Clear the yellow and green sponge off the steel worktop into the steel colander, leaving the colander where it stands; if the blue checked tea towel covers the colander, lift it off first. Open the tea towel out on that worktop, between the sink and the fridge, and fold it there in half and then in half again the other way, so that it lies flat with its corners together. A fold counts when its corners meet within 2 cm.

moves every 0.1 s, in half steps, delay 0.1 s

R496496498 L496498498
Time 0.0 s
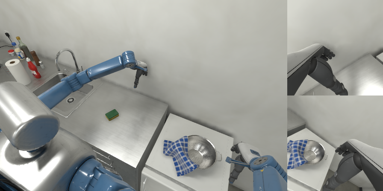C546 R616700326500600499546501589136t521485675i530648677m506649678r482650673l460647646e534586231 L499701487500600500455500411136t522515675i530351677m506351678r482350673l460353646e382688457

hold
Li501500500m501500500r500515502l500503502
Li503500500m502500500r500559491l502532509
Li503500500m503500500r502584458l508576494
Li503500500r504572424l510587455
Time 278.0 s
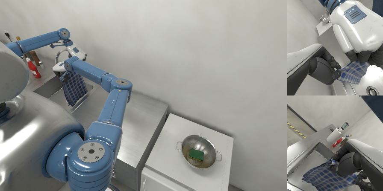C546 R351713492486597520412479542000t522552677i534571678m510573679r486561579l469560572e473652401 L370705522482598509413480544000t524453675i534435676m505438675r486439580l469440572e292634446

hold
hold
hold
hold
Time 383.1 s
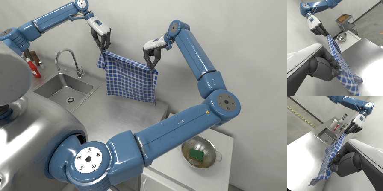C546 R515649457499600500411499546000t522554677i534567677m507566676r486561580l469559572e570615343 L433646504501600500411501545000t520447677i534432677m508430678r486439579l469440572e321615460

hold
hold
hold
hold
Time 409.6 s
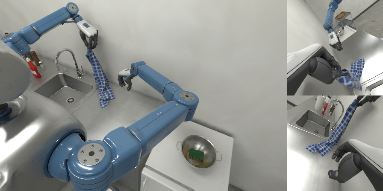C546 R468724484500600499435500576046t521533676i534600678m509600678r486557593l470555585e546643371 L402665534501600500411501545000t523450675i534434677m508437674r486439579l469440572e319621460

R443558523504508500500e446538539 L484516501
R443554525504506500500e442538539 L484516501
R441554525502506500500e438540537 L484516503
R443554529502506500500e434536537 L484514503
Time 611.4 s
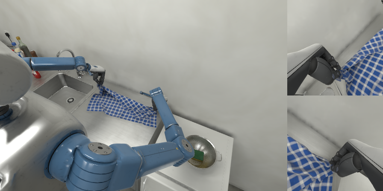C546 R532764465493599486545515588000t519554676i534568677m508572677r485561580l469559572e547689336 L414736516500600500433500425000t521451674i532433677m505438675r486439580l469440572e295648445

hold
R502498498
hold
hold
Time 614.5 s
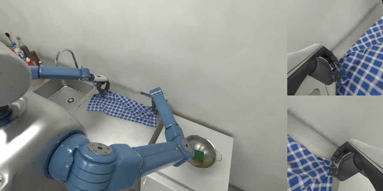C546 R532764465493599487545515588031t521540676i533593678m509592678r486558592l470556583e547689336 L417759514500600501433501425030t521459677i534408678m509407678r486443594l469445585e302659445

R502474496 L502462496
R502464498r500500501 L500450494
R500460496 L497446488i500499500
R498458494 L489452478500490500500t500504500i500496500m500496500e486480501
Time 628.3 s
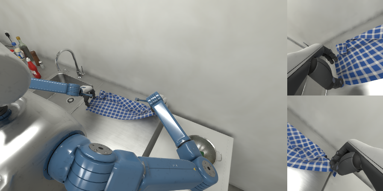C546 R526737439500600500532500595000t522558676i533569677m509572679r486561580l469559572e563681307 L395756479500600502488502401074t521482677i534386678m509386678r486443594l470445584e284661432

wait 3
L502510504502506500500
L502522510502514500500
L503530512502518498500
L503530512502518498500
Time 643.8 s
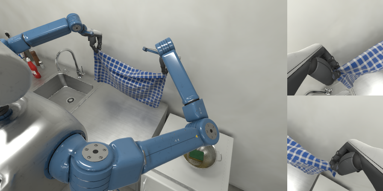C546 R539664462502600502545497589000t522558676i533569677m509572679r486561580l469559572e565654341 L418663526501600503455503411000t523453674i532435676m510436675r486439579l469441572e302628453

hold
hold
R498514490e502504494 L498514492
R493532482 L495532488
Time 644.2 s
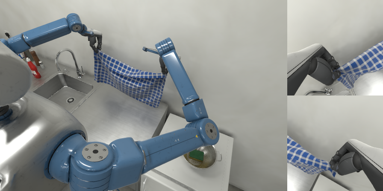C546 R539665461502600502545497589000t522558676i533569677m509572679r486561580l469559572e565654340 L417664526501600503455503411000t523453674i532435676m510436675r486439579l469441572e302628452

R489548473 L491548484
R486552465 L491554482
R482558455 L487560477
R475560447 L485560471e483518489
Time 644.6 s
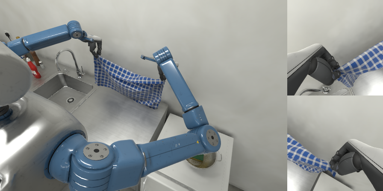C546 R536675456502600502545497589000t522558676i533569677m509572679r486561580l469559572e566658335 L416675524501600503455503411000t523453674i532435676m510436675r486439579l469441572e299632451

R471560439 L480560459
R469558435 L474560451
R469558435 L471562445
R469558435498500502500 L469560443
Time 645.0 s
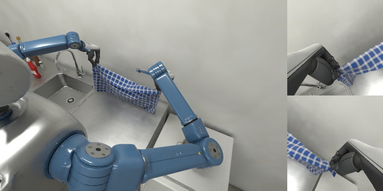C546 R530688443502600503545496589000t522558676i533569677m509572679r486561580l469559572e568666323 L411688515501600503455503411000t523453674i532435676m510436675r486439579l469441572e292635446

R467558433e502520452 L469558441
R465560432e502518450 L469558439
R467560430 L467556435498500500500
R467560428 L465556432
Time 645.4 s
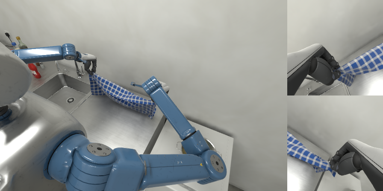C546 R523701429502600503545497589000t522558676i533569677m509572679r486561580l469559572e568671311 L405701503501600503455504411000t523453674i532435676m510436675r486439579l469441572e283638440

R463558428 L465554428
R462558426 L463556428
R464558426 L463554430e467498472
R465560428 L465554430e471498473
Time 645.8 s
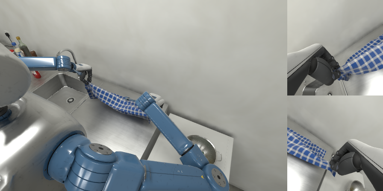C546 R515714414501600503545497589000t522558676i533569677m509572679r486561580l469559572e568675298 L397714488502600503455503411000t523453674i532435676m510436675r486439579l469441572e274639432

R465560428 L465554430e473500473
R465560428 L465556430e475504473
R463558428 L463554430e477498475
R465558428 L463556428e477498475
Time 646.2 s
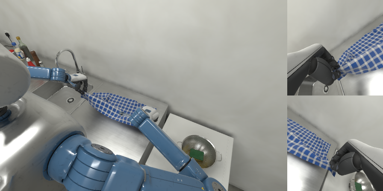C546 R507727398501600503545497589000t522558676i533569677m509572679r486561580l469559572e566678285 L389726474502600503455503411000t523453674i532435676m510436675r486439579l469441572e267639425

R465560428 L463554430
R465560428498500500500e490508454 L465554430
R465556430e490508458 L467552433
R467550435e488508461 L469546439
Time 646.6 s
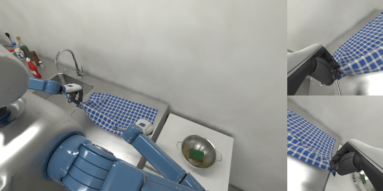C546 R500739383501600503545497589000t522558676i533569677m509572679r486561580l469559572e564680273 L381738459502600503455503411000t523453674i532435676m510436675r486439579l469441572e262638419

R476540451e488508469 L476536453
R484528467e493504480 L484526469
R495526486e496504494 L495524488
R504528502 L504528504
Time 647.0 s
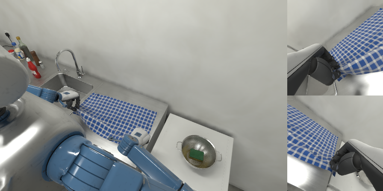C546 R495747374501600502545497589000t522558676i533569677m509572679r486561580l469559572e561681266 L377745450502600503455503411000t523453674i532435676m510436675r486439579l469441572e260639416

R507532512 L509532514
R507534514 L509534516
R507536512 L509536514
R506536510 L509536514
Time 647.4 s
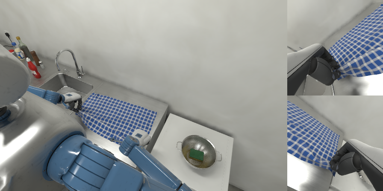C546 R496755377501600502545498589000t522558676i533569677m509572679r486561580l469559572e560684267 L379753454501600502455502411000t523453674i532435676m510436675r486439579l469441572e262643418

R506536510 L509536512
R508536510 L509536514
R509536512 L509536516
R507536512 L509536516
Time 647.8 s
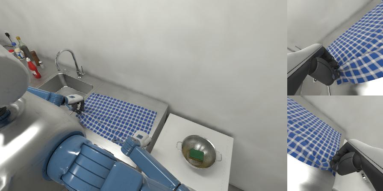C546 R498763379501600501545498589000t522558676i533569677m509572679r486561580l469559572e558686267 L381762457501600502455502411000t523453674i532435676m510436675r486439579l469441572e266649420

R504532510e496510508 L509532512
R504524506e498506508 L504524508
R504512502 L502514502
hold
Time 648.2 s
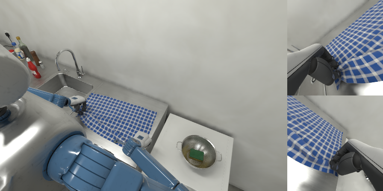C546 R499769382501600502545498589000t522558676i533569678m509571678r486561580l469559572e557688269 L382768460501600502455502411000t523453674i532435676m510436675r486439579l469441572e269653421

L498500498
hold
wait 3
R500502496 L498500496t501477493
Rt502521491i498495497m499492494r500499502l501499502 L496500494t500486496i499501499m499499498r500501502l501501502
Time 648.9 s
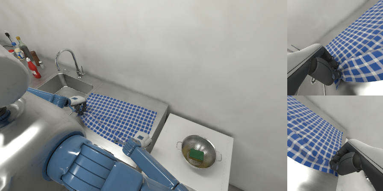C546 R499769382501600502545498589000t522558676i533569678m509571678r486561580l469559572e557689269 L382768460501600502455502411000t523453674i532435676m510436675r486439579l469441572e269654421

R500502494t500499498i501509501m500508498r500496505l502497505 L496500492t499502500i501484502m499479502r500501506l501503507
Rt499483501i501519501m500518500r500498509l501497509 L496500492t498514502i502469502m500468504r500505510l501502508
R500502494t499479501i501521500m500520500r500498507l500498506 L498500492t498518503i501471501m500469503r500503511l501502509
Rt500483501i500520500m500519501 L498500492t498519503i501479500m499481501
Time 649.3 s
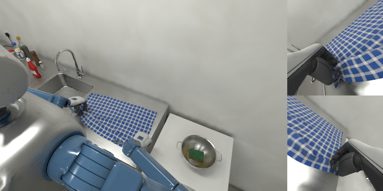C546 R499770381501600502545498589009t521551676i533580678m509582677r486558587l470556579e557689268 L382768459501600502455503411021t522456675i533416678m510412678r486443588l469443579e268654421

R500500494i500515500m500514501r500500503l500500502 L496502492t499515502i500484499r500500503l501501504
R500500494t500496500i500506500r500500503l501500502 L496502492t499512501i500495500m500498500r500500502
R498500494t500497501i500498500r500500503l501500502 L496504490i500499500l500500501
Rt500507500i500497500m500499500r500499502l501500502 L496504490t500507500
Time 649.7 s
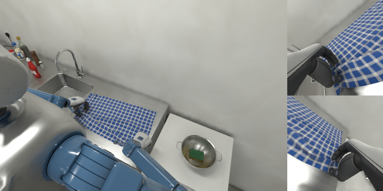C546 R498770381501600502545498589036t522541676i533598678m509597677r486558590l469556582e557688268 L381768458501600502455502411050t521469677i534396678m509399678r486443593l470445584e268653421

R498502496t501518496i499493499m500492498r500500498l501500499 L496504490t501505500i500502500
R498502494t503529491i499489497m500486496r500500496l501501496 L496504490t501503501
Rt503525491i499489497m500487496 L496504490t501502501
R500500496t501511497i499494499m500494499r500500496l501501496 L496504490t501501501
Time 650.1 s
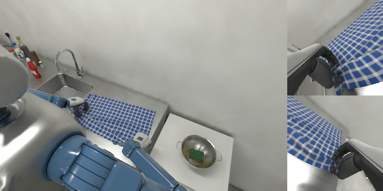C546 R498770380501600502545498589012t522557673i533590677m509590675r486558590l470556581e557689268 L381768457501600502455502411051t521471676i534399678m509399678r486443594l470444585e268653420

R500500496t499496503i500500501m500500501r500501496l501501497 L495506488
R498500494t499492504i500501501m500503502r500501496l500501497 L495506488t501502501
Rt499491504i501502501m500503502r500501496l500501497 L495506488t501502501
R498498494t499492503r499501496l500501497 L495506488
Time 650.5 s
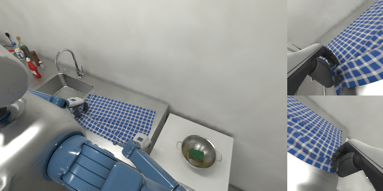C546 R498770379501600502545498589003t523562672i533586676m509585675r486558584l470558576e557689267 L380768456501600502455502411047t521467676i534399678m509399678r486443594l470444585e267653420

R495498488t499494503i501502501m500502502l500501497 L493506478
R493500480t499495502m500502502r499501499l500500499 L488506467e496498496
R491500474t500496501r500500502l500499502 L484506459t501506501
R489502473t500497501r500500504l501498504 L484506459
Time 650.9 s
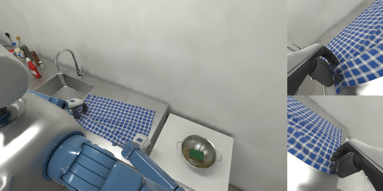C546 R497770377501600502545497589012t522555675i534588677m509587677r486559581l469559574e557688266 L379768452501600502455502411045t521465676i534399678m509399678r486443594l470444585e266652419

R487502473r500499505l501498505 L484506457
R489502475t500498501r500499505l501499504 L484506459t500507501
R489504475r500499504l501499503 L482506459
R489504475i500501500m500501500l501500503 L484506459
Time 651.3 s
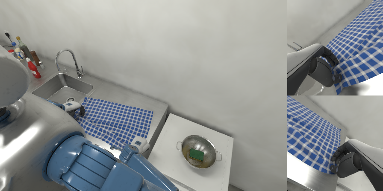C546 R495770372502600502545497589014t522553676i534588677m509588677r486558587l470556579e556687262 L376768444501600502455502411045t522466676i534399678m509399678r486443594l470444585e264651417

R489504475t500497501r500500502 L484506461t500507501
R491500476r500500502l500500502e504492494 L486502465
R493486482 L491488476
R498468492500500500500 L498472490t500505501
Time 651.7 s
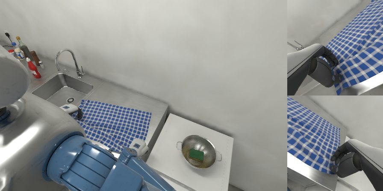C546 R493770368501600502545497589015t522553676i534589677m509589677r486558590l470556582e556686260 L373768437501600502455502411048t521469677i534399678m509399678r486443594l470444585e262650414

R498450498t500493501i500499501m500500501r500500503l500500502 L502452498t500496500i500501500m500501500r500500499
R496442500t500493500 L504442500t500492499i500502500m500502500l501500499
R488446503500494500500t500491500i500503500m500503500 L514442505500506500500t500495499i500499500m499500500
R478456509500486500500t500491500i500507500m500507500 L527450511500512500500t500503499i500495500m500495500
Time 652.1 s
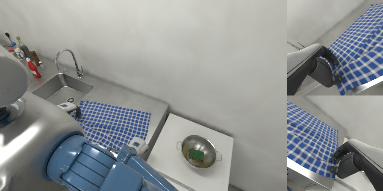C546 R492759367501600503545497589022t521545677i534589678m509589678r486558593l469556584e558683260 L374758436501600502454503411045t521467677i534401678m509401678r486443593l470444584e259644413

R471464515500476500500t500489500i500510500m500510500 L543458522500522500500t500508500i500492500m500491500r500500501l500500501
R463470522498468500500t500489500i500511500m500511500r500499500e514494533 L559464529500530500500t500508500i500493500
R457474526500464500500t500489500i500511500m500511500e514496539 L572468535500536500500
R453476528500464500500t500490500i500509500m500509500 L574470535500536500500t500502500e532506539
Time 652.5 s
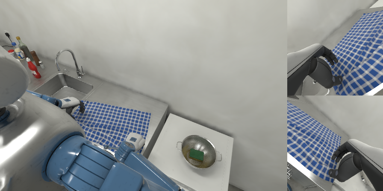C546 R486753371501600502530498595043t521534677i534599678m509599678r486557594l469556584e560683264 L382750440501600502442503419059t521473677i534393678m509393678r486443594l470444585e261644416

R451478526500464502500 L574468535500536498500
R451476526500464502500t500497500 L572468535500534498500
R451478524500464502500 L572470533500534498500
R451480524500464502500 L572470535500536498500
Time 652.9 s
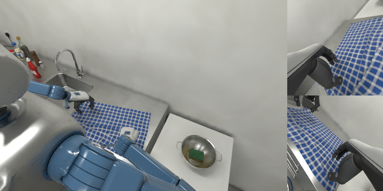C546 R476748377501600502504498600061t521525677i534608678m509608678r486557594l469556584e561684273 L398744448501600501422502437062t521475677i534392678m509392678r486443594l470444585e268645424

R449484526500464502500 L572474537500536498500
R451488526500464502500 L574480539500534498500
R453492524500464502500 L574488539500534498500
R455494524502464504500 L572492539500534498500e571494555
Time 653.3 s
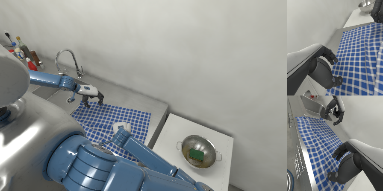C546 R464745383501600501474499597062t521525677i534608678m509608678r486557594l469556584e561686287 L415739458501600501407501463062t521475677i534392678m509392678r486443594l470444585e282646437

R455498522502464504500 L570498537500534498500
R461500520500466502500e507488556 L566502537500532498500
R477500511500478502500 L541502522500520498500
R492498502 L514498507
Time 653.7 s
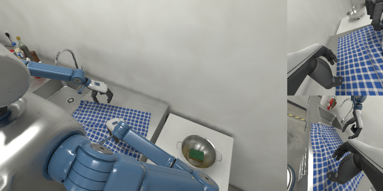C546 R456745388500600502450499587062t521525677i534608678m509608678r486557594l469556584e562684298 L430739466502600500401502487062t521475677i534392678m509392678r486443594l470444585e296645447

hold
hold
hold
hold
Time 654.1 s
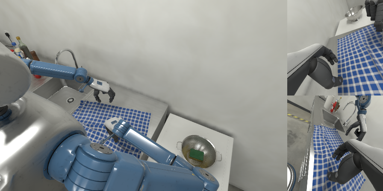C546 R455744388499600502449498586062t521525677i534608678m509608678r486557594l469556584e562684297 L430739466502600500401502487063t521475677i534392678m509392678r486443594l470444585e296645446

R500502502
hold
hold
hold
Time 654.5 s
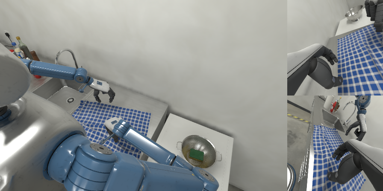C546 R455745389499600502450498586062t521525677i534608678m509608678r486557594l469556584e562684297 L430740467502600500401502487063t521475677i534392678m509392678r486443594l470444585e296645446

R482502507500486500500 L529508515500516500500
R465506516500470500500 L558516533500530500500
R459510524500464500500 L576520544500536500500
R461512526500464500500 L576520546500534500500
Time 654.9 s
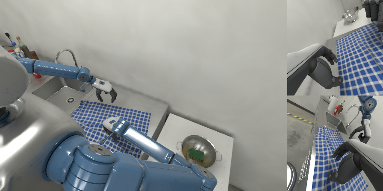C546 R451746390499600502441498581062t521525677i534608678m509608678r486557593l469556584e561684302 L435741470502600499400502498063t521475677i534392678m509392678r486443594l470444585e303646450

R459510522500464502500 L574520543502534498500
R457508518502464502500 L570518539502534498500
R457508516502466502500 L564516535502534498500
R463508516500468502500 L560514531502530498500
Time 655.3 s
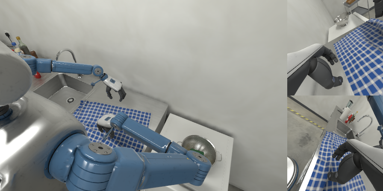C546 R443749396499600501421498562062t521525677i534608678m509608678r486557593l469556584e559683317 L451747480502600498403502524063t521475677i534392678m509392678r486443594l470444585e324653455

R471506513500476502500 L547512524502522498500e584520506
R480504509500484502500 L533506516504514500500
L514500509504508500500
R496498498
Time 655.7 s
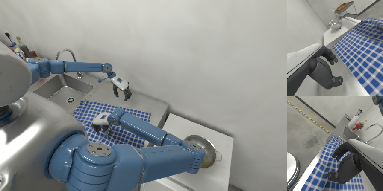C546 R436751399498600501411498546062t521525677i534608678m509608678r486557593l469556584e557682327 L462750486503600498409503541063t521475677i534392678m509392678r486443594l470444585e341658457

hold
hold
L500498498
hold
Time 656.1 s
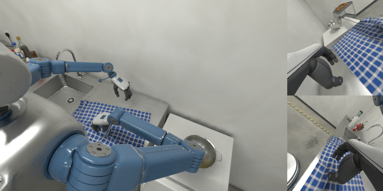C546 R436751399497600501411497546062t521525677i534608678m509608678r486557593l469556584e557682328 L462749487503600499410503542063t521475677i534392678m509392678r486443594l470444585e341658457

R498504496 L496502492500498500500
R494512492 L483510485500494500500
R489522486 L471518477500492500500
R485530483 L463522474500490500500
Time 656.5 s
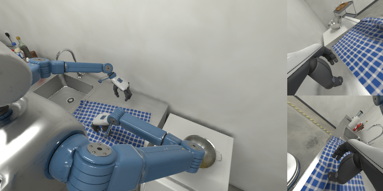C546 R435753398497600501411497546062t521525677i534608678m509608678r486557593l469556584e556683327 L460751485502600499408503540063t521475677i534392678m509392678r486443594l470444585e337659456

R483534483 L462522468500488500500
R483536483e490514500 L460524468500488500500
R485534485e490512500 L463524470500490500500
R489528486e490514498 L465524472500490500500
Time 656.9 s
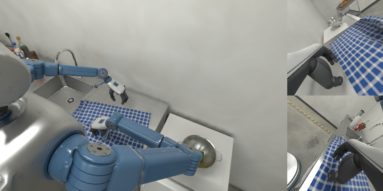C546 R432760395497600501411497546062t521525677i534608678m509608678r486557593l469556584e553687326 L452757479503600499405503532063t521475677i534392678m509392678r486443594l470444585e327659454

R493524488e492512496 L467526472500490500500
R496520492e494508498 L469526473500490500500
R498516496e494506500 L479520481500492500500
R500516498 L489520488
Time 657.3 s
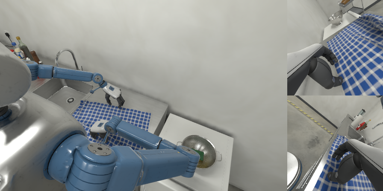C546 R430765393497600501411497546062t521525677i534608678m509608678r486557593l469556584e552689325 L446762474503600499403503526063t521475677i534392678m509392678r486443594l470444585e321660452

R500516498 L498520492
R502516498 L500520496e514510499
R502516498 L500520498e514510499
R500514498 L500518498e514514497
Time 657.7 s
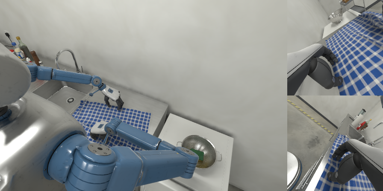C546 R430769393497600501411497546062t521525677i534608678m509608678r486557593l469556584e551691324 L444767473503600499403503524063t521475677i534392678m509392678r486443594l470444585e321662451

R500512496 L500514496e512514497
Le508514498
Rt501505500i500496500m500496500 L500514498t500497500i500503500m500503500
Rt501506500i500495500m500495500 Lt500495500i500505500m500505500
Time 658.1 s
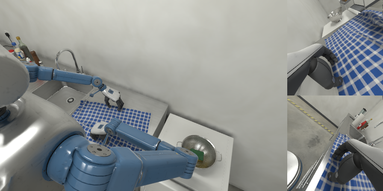C546 R430770393498600501411498546062t520525677i534608678m509608678r486557593l469556584e550691325 L444768473501600500403501524063t521476676i534392678m509392678r486443594l470444585e322662452

Ri500494500m500495500
Ri500494500m500495500 L498514496t499496500i500505500m500504500
Ri500494500m500495500 Lt499501500i500504500m500504500
Ri500494500m500495500 Li500504500m500504500
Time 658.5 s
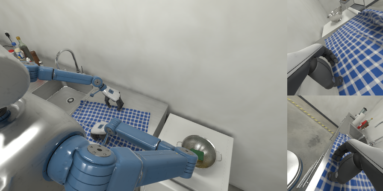C546 R430770393499600500411499546054t521526677i534600678m509601678r486557593l469556584e550691325 L445768473501600500403501524056t522475676i534398678m509397677r486443594l470444585e322662452

Rt501506500i500494500m500495500 Li500504500m500504500
Ri500494500m500495500 Li500504500m500504500
Ri500494500m500495500 Li500504500m500504501
Rt500507500i500494500m500495500 Li500504500m500504501
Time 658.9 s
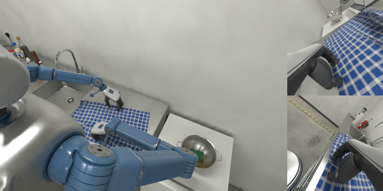C546 R431770393499600500411499546047t521526677i534594678m509596678r486557593l469556584e550691325 L445768473501600500403501524053t522476676i534402678m509402677r486443594l470444585e322662452

Ri500494500m500495500 Li500504500m500504501
Rt500508500i500494500m500495500 Li500504500m500504500
Rt501509500i500493500m500495500 Li500505500m500505500
Rt501510500i500493500m500495500 Li500505500m500505500
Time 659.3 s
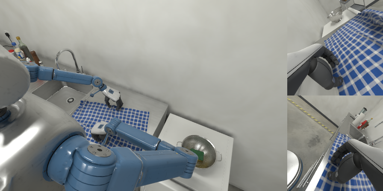C546 R431770393499600500411499546039t521527677i534586679m509589678r486557593l469556584e550691325 L445768473501600500403501524047t522476676i534408678m509407678r486443594l470444585e322662452

Rt501511499i500493499m500495500 Li500505500
R498512498t500512499i500493499m500495500 Li500505500m500504501
Rt500512499i500493500m500495500 Li500505500m500504501
Rm500495500 Li500505500m500504501
